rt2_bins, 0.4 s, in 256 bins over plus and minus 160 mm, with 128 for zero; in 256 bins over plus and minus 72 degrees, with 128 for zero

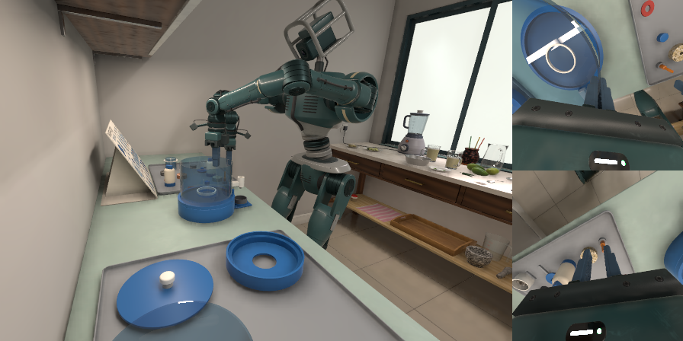R 327 -224 105, 0 -1 -100, 41 91 -1, 23. L 478 -68 159, 1 0 -100, -76 -65 0, 3. Base. Camera 920 743 407, -59 -75 -28, -79 60 6

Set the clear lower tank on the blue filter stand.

0 128 128 128 128 128 128 202 128 128 121 128 128 129 255 128 128 128
